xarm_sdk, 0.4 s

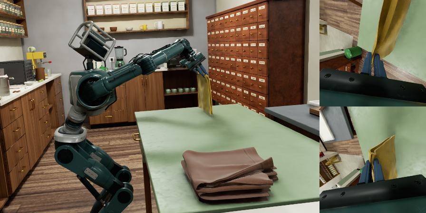R 674 -112 1050, 57 0 -82, -82 -1 -57, 8. L 685 101 1050, 57 -1 -82, -82 1 -57, 7. Base. Camera 175 -1961 1238, 12 98 -18, 99 -13 -6
right.set_servo_cartesian([674.2, -111.6, 1050.4, -145.1, -0.1, -89.4])
right.set_gripper_position(58)
left.set_servo_cartesian([684.8, 100.7, 1050.0, -145.4, -0.1, -90.7])
left.set_gripper_position(57)
base.move(0.0, 0.0, 0.0)

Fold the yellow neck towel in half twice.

right.set_servo_cartesian([674.0, -111.5, 1050.4, -144.9, -0.1, -89.4])
right.set_gripper_position(45)
left.set_servo_cartesian([685.1, 101.2, 1050.2, -145.2, -0.1, -90.7])
left.set_gripper_position(44)
base.move(-0.4, -2.4, 0.0)
